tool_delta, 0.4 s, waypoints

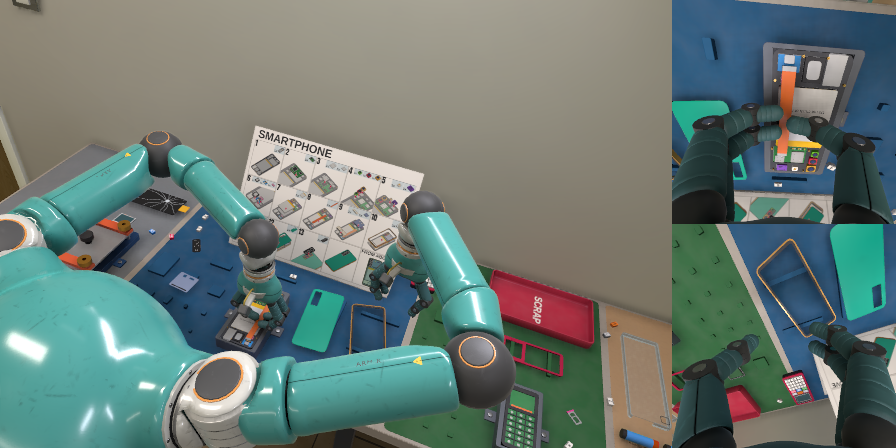R 194 753 660, -1 100 2, -79 -2 61, 56, tips 0 -37 145, 12 36 147, -12 36 147. L -81 845 660, 0 100 0, -94 0 33, 3, tips 0 11 129, 12 -9 131, -12 -9 131. Base. Camera 881, 6 65 76, 100 -9 0

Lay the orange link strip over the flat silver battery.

R500500500500500499501t500500500i500500500m500500500 L500500504500500500497t500498498i500503499m500502499 B500500501
